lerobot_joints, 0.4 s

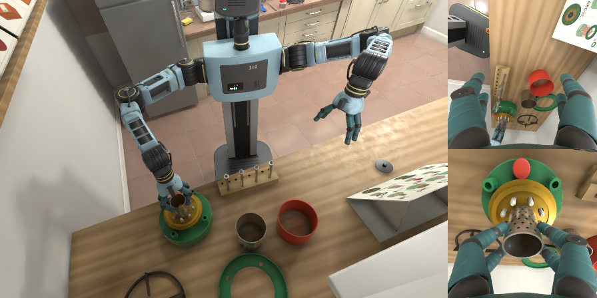R joints 97 57 -98 85 -87 75 97, 573 -314 888, 21 9 -97, -36 93 0, 42, tips 19 -28 131, 19 30 131, -19 28 131, -19 -28 131. L joints 132 63 -110 103 -63 92 67, 453 260 1051, 9 -18 -98, 89 45 0, 112, tips 19 66 131, 19 -66 131, -19 -66 131, -19 66 131. Torso joints 606. Base. Camera 967 -118 1650, -63 -1 -78, 10 99 -9
{"right_j1.pos": 97.3, "right_j2.pos": 57.0, "right_j3.pos": -98.3, "right_j4.pos": 85.4, "right_j5.pos": -87.4, "right_j6.pos": 74.7, "right_j7.pos": 97.3, "right_grip.pos": 37, "right_thumb_x.pos": 19.1, "right_thumb_y.pos": -28.1, "right_thumb_z.pos": 130.5, "right_index_x.pos": 18.6, "right_index_y.pos": 29.7, "right_index_z.pos": 130.7, "right_middle_x.pos": -18.6, "right_middle_y.pos": 28.4, "right_middle_z.pos": 130.9, "right_ring_x.pos": -18.6, "right_ring_y.pos": -27.5, "right_ring_z.pos": 130.5, "left_j1.pos": 132.4, "left_j2.pos": 62.6, "left_j3.pos": -110.2, "left_j4.pos": 103.2, "left_j5.pos": -63.1, "left_j6.pos": 92.5, "left_j7.pos": 66.9, "left_grip.pos": 100, "left_thumb_x.pos": 18.6, "left_thumb_y.pos": 66.1, "left_thumb_z.pos": 131.0, "left_index_x.pos": 18.6, "left_index_y.pos": -66.1, "left_index_z.pos": 131.1, "left_middle_x.pos": -18.6, "left_middle_y.pos": -66.1, "left_middle_z.pos": 131.1, "left_ring_x.pos": -18.6, "left_ring_y.pos": 66.1, "left_ring_z.pos": 131.0, "t1.pos": 606.0, "forward.pos": 0.0, "left.pos": 0.0, "turn_left.pos": 0.0}

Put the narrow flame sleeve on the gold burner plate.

{"right_j1.pos": 97.1, "right_j2.pos": 57.1, "right_j3.pos": -98.3, "right_j4.pos": 85.5, "right_j5.pos": -87.6, "right_j6.pos": 74.4, "right_j7.pos": 97.3, "right_grip.pos": 42, "right_thumb_x.pos": 19.2, "right_thumb_y.pos": -31.5, "right_thumb_z.pos": 130.7, "right_index_x.pos": 18.6, "right_index_y.pos": 33.3, "right_index_z.pos": 130.8, "right_middle_x.pos": -18.6, "right_middle_y.pos": 31.9, "right_middle_z.pos": 131.0, "right_ring_x.pos": -18.6, "right_ring_y.pos": -31.1, "right_ring_z.pos": 130.7, "left_j1.pos": 132.4, "left_j2.pos": 62.6, "left_j3.pos": -110.2, "left_j4.pos": 103.2, "left_j5.pos": -63.1, "left_j6.pos": 92.5, "left_j7.pos": 66.9, "left_grip.pos": 100, "left_thumb_x.pos": 18.6, "left_thumb_y.pos": 66.1, "left_thumb_z.pos": 131.0, "left_index_x.pos": 18.6, "left_index_y.pos": -66.1, "left_index_z.pos": 131.1, "left_middle_x.pos": -18.6, "left_middle_y.pos": -66.1, "left_middle_z.pos": 131.1, "left_ring_x.pos": -18.6, "left_ring_y.pos": 66.1, "left_ring_z.pos": 131.0, "t1.pos": 606.0, "forward.pos": 0.0, "left.pos": -0.1, "turn_left.pos": 0.0}
